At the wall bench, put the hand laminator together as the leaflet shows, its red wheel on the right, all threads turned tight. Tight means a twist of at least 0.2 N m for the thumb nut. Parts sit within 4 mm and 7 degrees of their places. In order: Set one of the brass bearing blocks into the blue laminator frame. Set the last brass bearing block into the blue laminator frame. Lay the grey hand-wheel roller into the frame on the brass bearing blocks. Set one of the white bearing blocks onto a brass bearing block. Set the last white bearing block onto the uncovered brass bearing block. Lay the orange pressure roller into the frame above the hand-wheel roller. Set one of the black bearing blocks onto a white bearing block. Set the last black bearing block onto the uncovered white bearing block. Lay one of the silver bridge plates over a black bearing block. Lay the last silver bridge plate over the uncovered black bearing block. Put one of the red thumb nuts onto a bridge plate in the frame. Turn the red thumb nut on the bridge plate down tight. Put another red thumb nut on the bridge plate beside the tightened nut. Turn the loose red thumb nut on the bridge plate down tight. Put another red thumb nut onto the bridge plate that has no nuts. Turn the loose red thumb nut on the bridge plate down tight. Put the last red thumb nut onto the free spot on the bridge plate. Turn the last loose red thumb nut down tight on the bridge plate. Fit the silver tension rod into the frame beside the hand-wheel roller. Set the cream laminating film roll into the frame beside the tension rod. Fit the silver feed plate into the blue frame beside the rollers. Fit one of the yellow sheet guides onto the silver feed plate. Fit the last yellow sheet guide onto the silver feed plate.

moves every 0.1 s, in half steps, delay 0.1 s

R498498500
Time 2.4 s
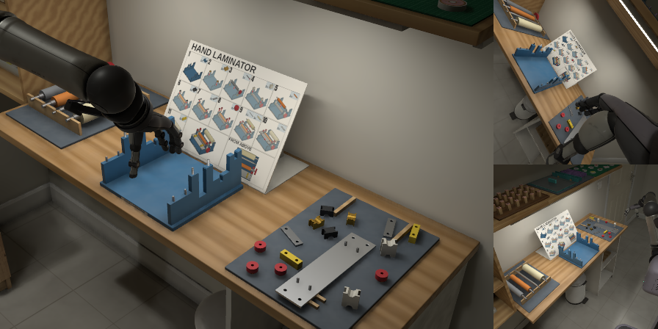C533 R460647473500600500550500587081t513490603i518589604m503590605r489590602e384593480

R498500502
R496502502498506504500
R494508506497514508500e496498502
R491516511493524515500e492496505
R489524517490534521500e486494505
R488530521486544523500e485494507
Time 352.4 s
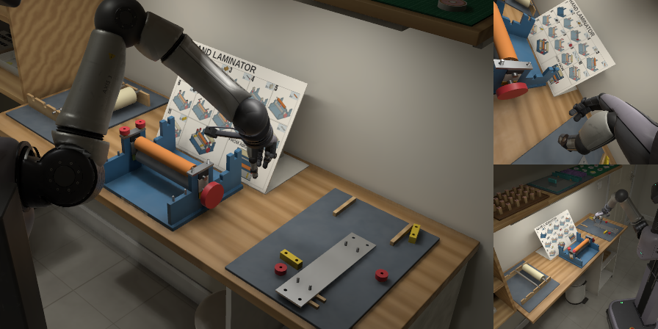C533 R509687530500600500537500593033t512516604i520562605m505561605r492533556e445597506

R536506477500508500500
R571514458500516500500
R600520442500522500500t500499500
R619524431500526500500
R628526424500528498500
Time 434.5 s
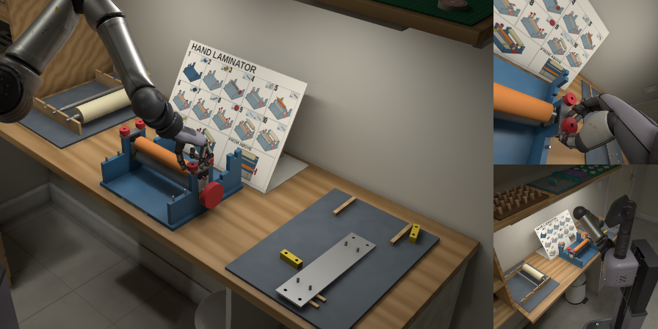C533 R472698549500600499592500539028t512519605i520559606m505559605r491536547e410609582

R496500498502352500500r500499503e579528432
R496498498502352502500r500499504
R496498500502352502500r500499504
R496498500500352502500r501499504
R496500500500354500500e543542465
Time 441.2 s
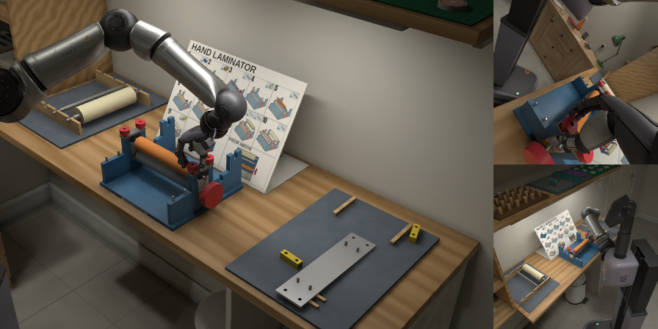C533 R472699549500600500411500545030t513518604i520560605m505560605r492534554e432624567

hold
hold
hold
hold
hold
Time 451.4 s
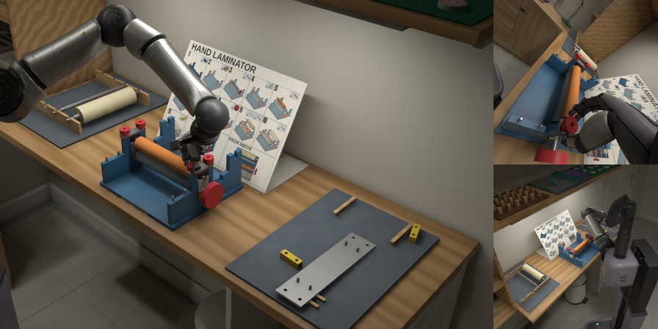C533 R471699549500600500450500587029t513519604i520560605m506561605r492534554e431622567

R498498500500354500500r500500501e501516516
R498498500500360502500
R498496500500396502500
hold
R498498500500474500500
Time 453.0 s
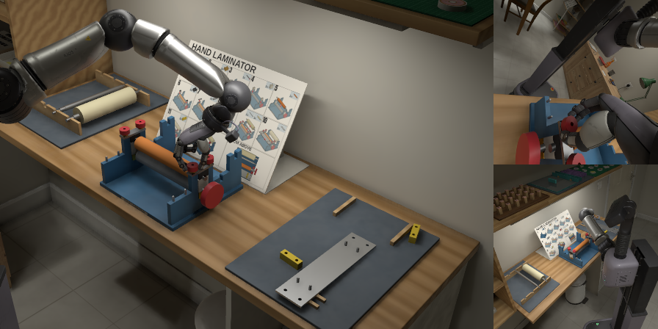C533 R471699549500600500400500503022t512522604i520556605m506556605r492534555e431626571

R496498500500568498500t505532485m499483492
R496498500500600498500t504530487i498485495m499484493r500500498e510494475
R496498500500626500500t504527489i498487496m500486494r500500498
R496498500500644500500t503523491i498489497m501489496r500500498
R496498500500652500500t503520494i498492498m501491497r500500498e488472495
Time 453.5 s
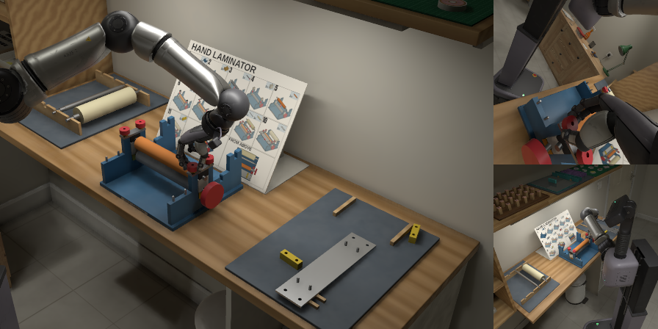C533 R472699549500600500414500550018t512524604i521555605m504554605r492534551e432625567

R496498500500654500500t502516495i498493498m500492497r500500498
R496498500500656500500t502514496i498495498m500494497r500500498
R498498500500656500500t502512497i499496499m500495498r500501498
R498498502500656500500t503511497i499497499e451456538
R498498502500654498500t503516496i499494499m499493498
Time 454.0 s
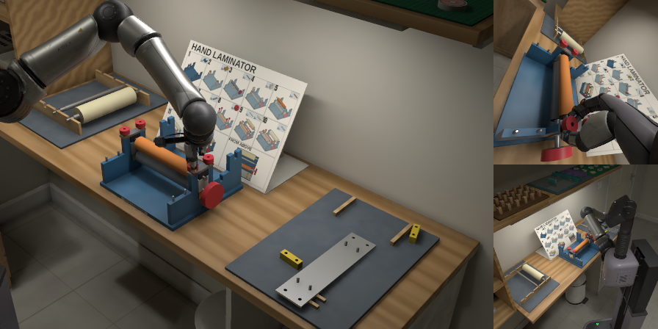C533 R472699549500600500498500600020t512523604i520555605m506555605r492534548e428619569

R496498502500654498500t504521493i499491498m499491497r500501499
R496498502500654498500t503523492i499491497m499490496
R496498502500656500500t503522492
R496498502500656500500t503520494i499492498m500492497r499501500
R496498500500648498500t503519494i499493498e414480553
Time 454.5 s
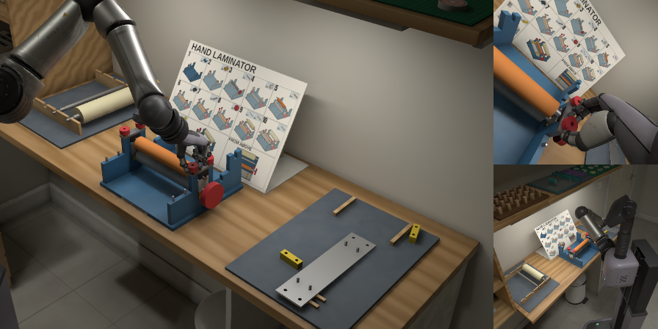C533 R472699549500600500585500553019t512523604i520555605m505554605r492535547e415612580

R496498500500608498500
Rt503517494m500493497
R498498502500526498500t503516495i498494498
Rt503515495
Rt503516495i498492498m500492497
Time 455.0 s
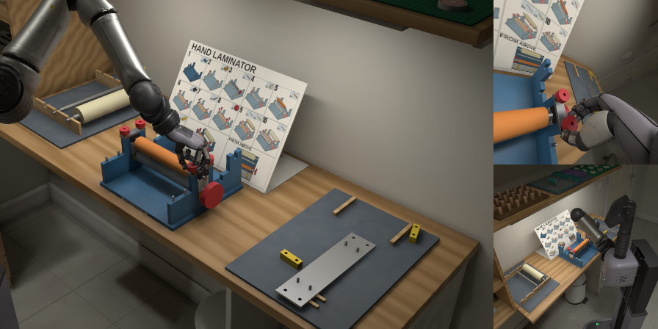C533 R471699549500600501599500488019t512524604i520556605m505555605r491536547e404609587

Rt504518494m500491497
R498498502498498500500t503515495i499493498m500493497
R498498502498488500500t501505499i500498499m500498499
R498498502500472500500t500499500i500501500m500501500
R498498500500434500500t500498500i500502500m500502500
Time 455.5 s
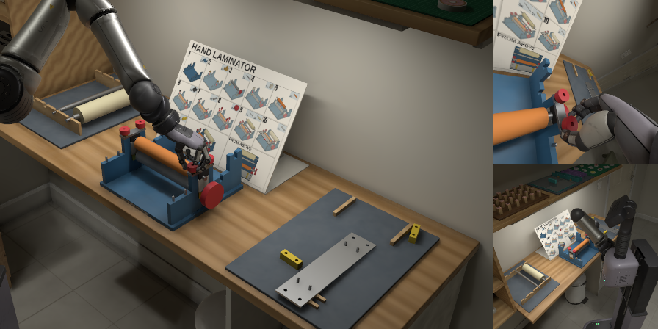C533 R471699549500600500599500488020t512523604i520556605m505555605r491536547e404609587

R500498500500398502500t500497500i500503500m500503500
R500500500500372500500i500503500m500503500
R500498500500360500500i500501500
R498498498502354500500t499499500
R496498498502352500500
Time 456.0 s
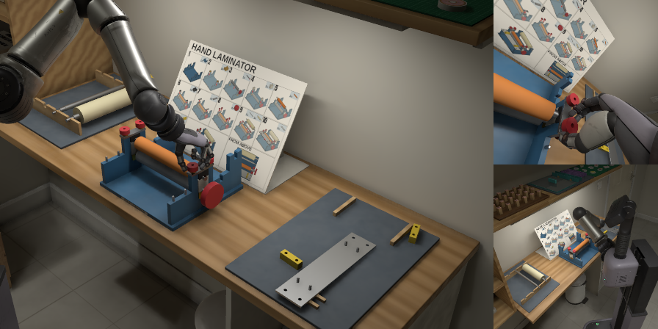C533 R472699549500600499588501548028t513519604i520560605m505559605r491536547e414612581

R496500498502352500500
R496500498500352500500
R496500500500352502500
R496498500500354502500m500501500r500499502e543540465
R496498500500354502500t501500500i500501500r500499504
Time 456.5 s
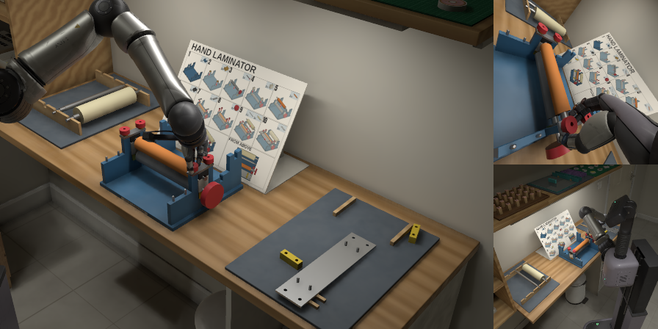C533 R472699549500600500507500600028t512518604i520559605m505559605r491536547e427619571

R496498498500354500500r500499504
R498498498500354500500r501499505
R498498500500354500500r501499504e510524503
R498498500500354502500r500499504
R498498502500360502500
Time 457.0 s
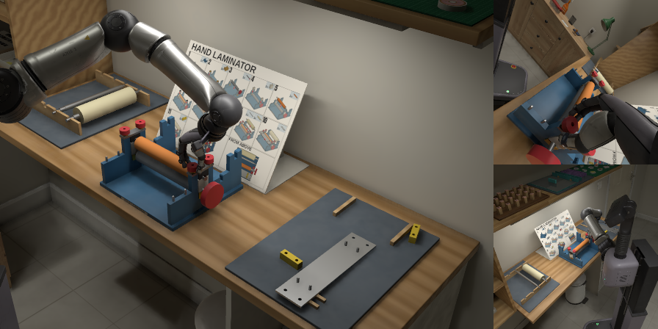C533 R471699549500600500421500561029t513518604i520560605m505560605r492534553e432625568

R498498500500396502500r500500501
hold
R498498500500474500500
hold
hold
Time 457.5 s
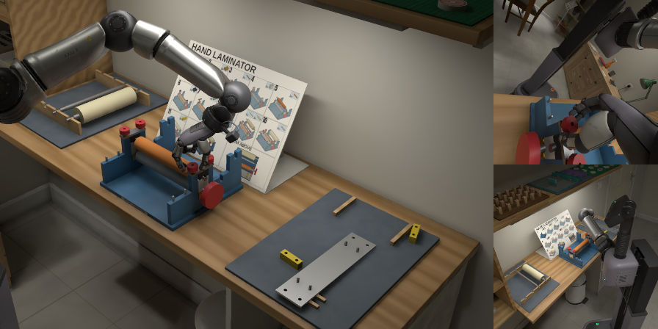C533 R471699549499600500400499501029t513518604i520560605m505560605r492534555e431626572

hold
R498498500500502500500t500504500i500497500m500496500
R498498500500504500500t500505500i500496500m500495500
R498498500500506500500
R498498500500508500500t500501500i500496500m500497500
R498498500500516500500t501514496i499494498m500494497r500500499
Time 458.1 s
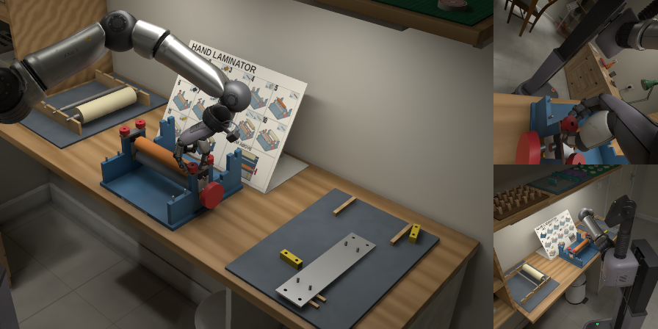C533 R472699549500600500400500501023t513521605i520557605m505556605r492534555e431626572

R498498500500526500500t503528489i499488496m500487494r500500497
R498498500500546500500t504535483i498484494m500484492
R496498500500568500500t504532485i498485495e510496477
R496498500500600498500i497484495m499484493r500500498
R496498500500626498500t504529487i498485495m498485493r500500498
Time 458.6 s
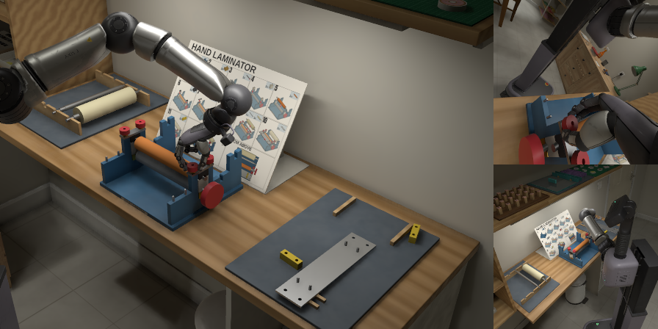C533 R472699549500600500403500522019t512524604i520555605m506555605r492534553e432627570

R496498500500644498500t504526489i498488496m499487495r500500498
R496498500500652500500t504522492i498490497m500490496r500500498e488472495
R496498502500654500500t504518494i498492498m500492497r500500498
R496498500502656500500t504516495i499494498m500493497r500500498
R498498502502656500500t503514496i499495499m500494498r500501498
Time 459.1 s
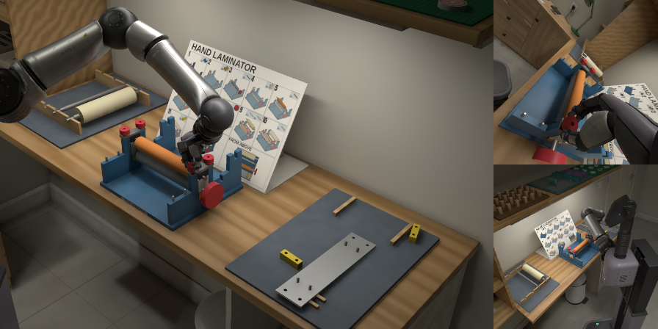C533 R472699549500600499457501590019t512523604i520555605m505555605r492534550e431622568

R498498502500656500500t503513497e451456538
R496498502500656500500t503514496
R496498502500656500500t503517495i499493498m500493498r500501499
R496498500500656498500t503519494
R496498502500656498500i499493498
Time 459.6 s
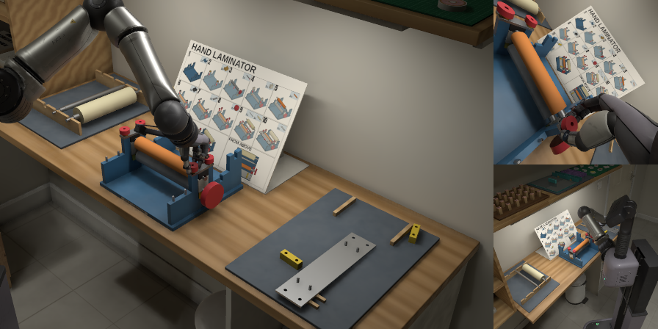C533 R472699549500600500556500583020t513522604i520555605m505554605r492535548e422615575

R496498502500656500500
R496498502500648500500
R496498502500610498500t503518494
hold
R498498502498528498500
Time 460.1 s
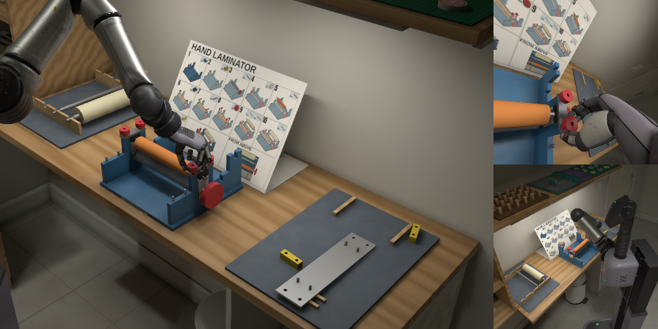C533 R472699549499600501600501499020t512523604i520555605m505555605r492536547e406610587

hold
R498498502t504516495
hold
R498498502500498500500t503512497i499495499m499494498
R498498502500488500500t501504499i500498499m500498499
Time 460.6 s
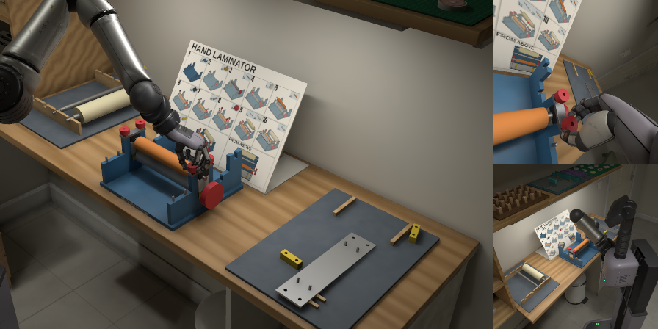C533 R472699549500600500599500486020t513523604i520555605m506555605r492536547e404610588

R498498502500472500500t500499500i500501500m500501500
R498498502500434500500t500498500i500502500m501502500
R498498502500398500500t500497500i500503500m500503500
R498498500500372500500t500497500i500503500m500503500
R498498498500358500500i500502500
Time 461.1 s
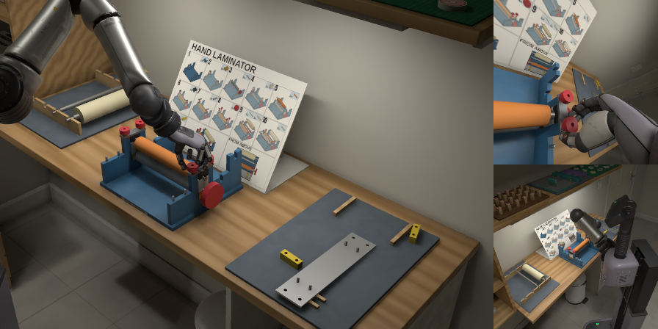C533 R472699549500600500599500513025t513520604i520557605m505557606r492536547e408611586

R498498496500354500500
R496500498502352500500e579528432
R496500498502352500500
R496500500502354500500m500502500r500499502
R496498500500354500500
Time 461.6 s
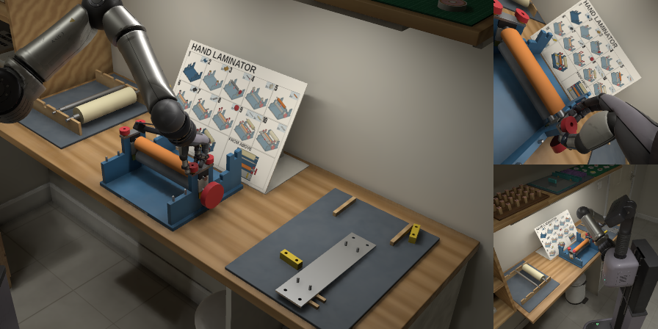C533 R472699549500600500545500589028t513518604i520559605m505558605r492536547e423616574

R496498500500354502500r500499504e541540465
R496498500500354502500i500501500r500499505
R496498500500354502500r500499505
R498498500500354500500r500499504
R498498500500352500500e508522505
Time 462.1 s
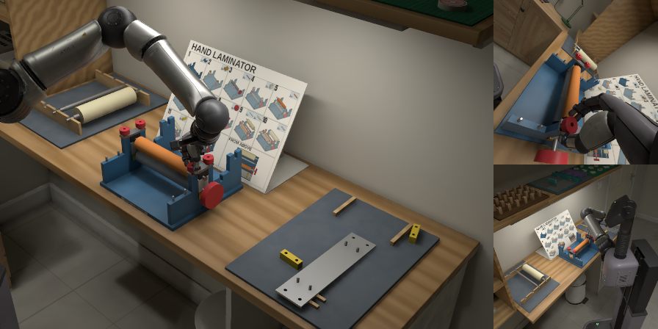C533 R471699549500600500451500587030t513518604i520560605m505561606r492534553e431624568

R498498500500352500500m500499500
R498498500500360500500r500500501
R498496500500396502500
hold
hold
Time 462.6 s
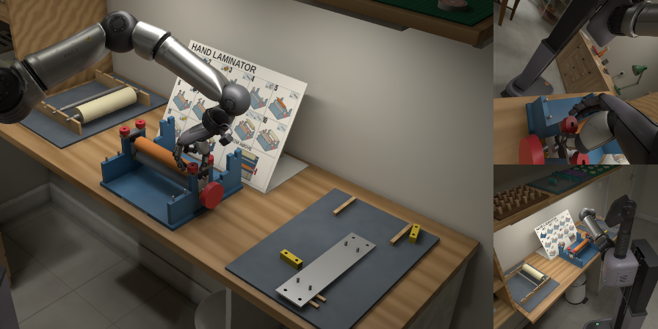C533 R471699549500600500401500511030t513518604i520560605m505560605r492533555e431626571

hold
hold
hold
R498500500t500504500i500497500m500495500
R498500500500502498500t500505500i500496500
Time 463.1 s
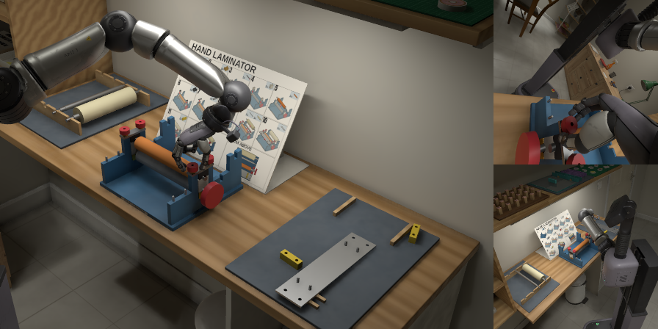C533 R471699549499600500400499500030t513518604i520560605m505560605r492533555e431627572

R498500500500504498500i500496500m500495500
R498498500500508498500t500502500m500499499
R498498500500516500500t501513497i499495499m500493497r500500499
R498498500500526500500t502525490i498489496m500487494r500500497
R498498500500546500500t503531487i498486495m499485493
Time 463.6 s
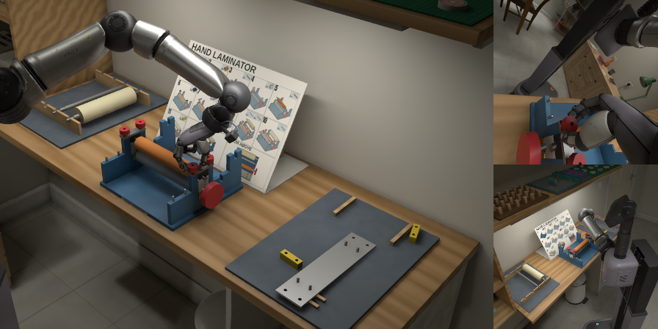C533 R472699549500600500400500506021t513522604i520556605m505555605r492533555e431627572

R496498500500570500500t503522492i498490497m499489496e510498477
R496498500500600500500t503520493i498491497r500500498
R496498500500626500500t503519493m500490496r500500498
R496498500500642500500t502518494i499492498m500491497r500500498e499480484
R496498500500650500500t502519493m500491496r500500498
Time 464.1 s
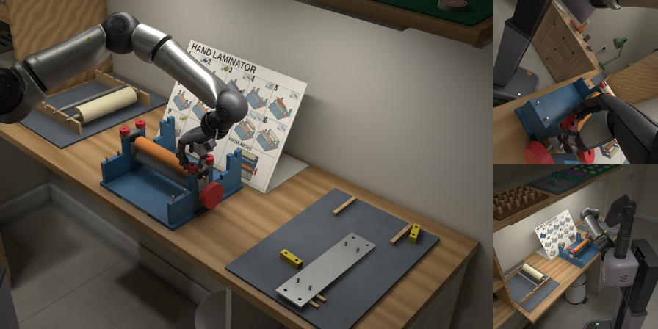C533 R472699549500600500419500559019t512523604i519555604m505554605r492533551e432626569

R498498500500654498500t503521492r500500498
R498498500502656498500
R498496502500656498500e460458527
R498496502500656500500t503520493r500501499
R498496502500654500500
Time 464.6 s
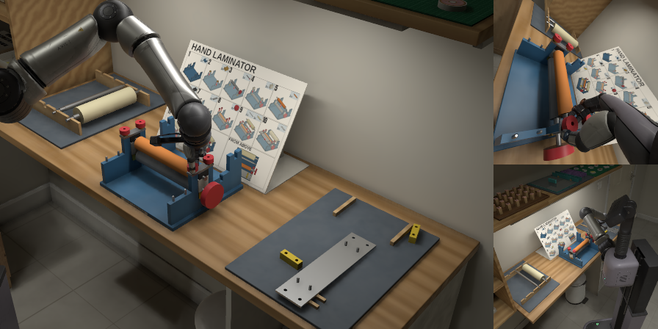C533 R472699549500600500508500600019t513523604i520555605m505554605r492534549e428620570

R498498502500654500500
R496498502500654498500e421466564
R496498502500656498500t502519494r500501499
R496498502500656498500
R498496502500648498500
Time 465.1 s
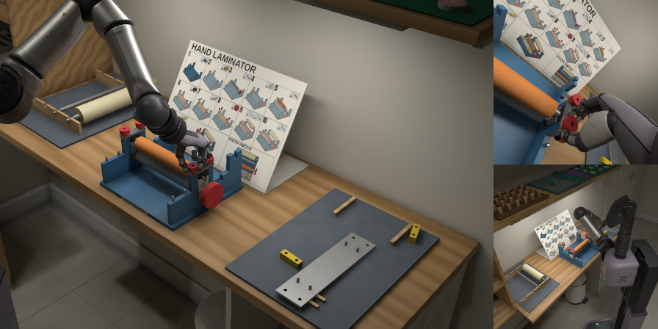C533 R472699549500600500590500544019t513523604i520555605m505554605r492535548e415613581

R498496502500608498500
R498496500498564498500
hold
hold
Rt503516495i499494498m500493498r500501499
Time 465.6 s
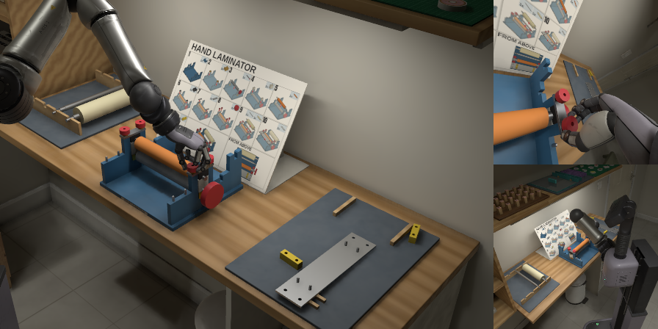C533 R472699549500600500599500487019t512523604i520555605m504554605r492535547e404610588

Rt502513497i499496499m501495499
R498496500500498500500t502509498i499497499m500496499
R498498502500488500500t501503499i500499499m500498499r500499500
R498498502500470500500t500499500i500501500m499500499r500499501
R498498500500432500500t500498500i500502500m500502499
R498498500500392500500t500497500i500503501m500503500
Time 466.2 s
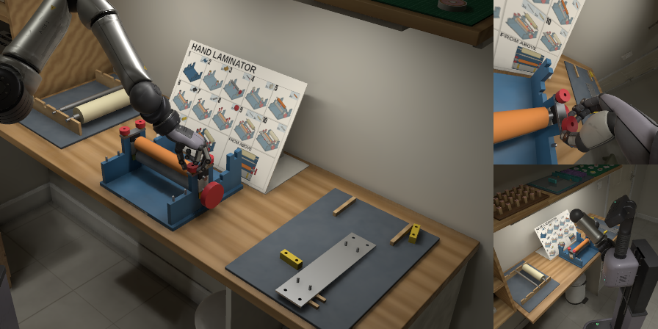C533 R472699549500600500600500491022t512522604i520556605m504556605r492536547e404610588

R498498500500364500500i500503500
R498498500500350500500i500501500
R498498498502344500500t500499500m500501500
R496498498502342500500r500500501
R496498498502342502500
